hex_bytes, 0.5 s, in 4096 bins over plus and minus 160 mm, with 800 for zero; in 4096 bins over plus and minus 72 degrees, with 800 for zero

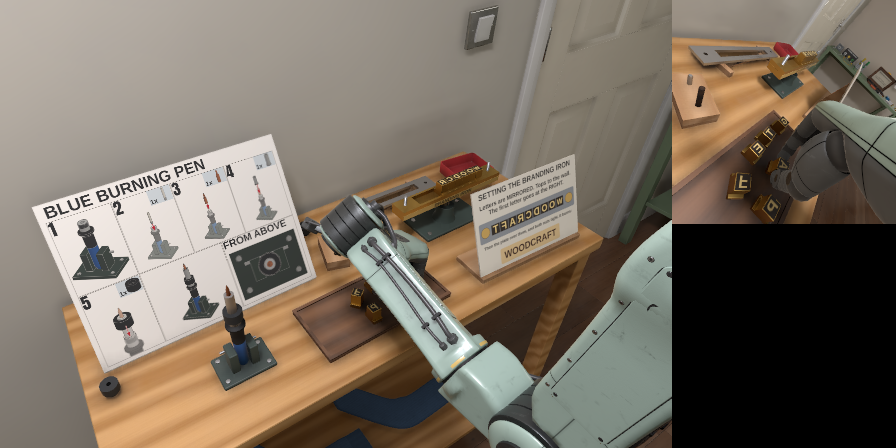R 86 670 632, 1 100 -1, 69 0 72, 4, tips 19 39 148, 21 72 150, 8 53 82, -13 48 73. Base. Camera 1532, -1 63 77, 100 2 0

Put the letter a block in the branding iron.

7F88087F27F78093CBFFF8008008008008008008018027D28008117DB800800800
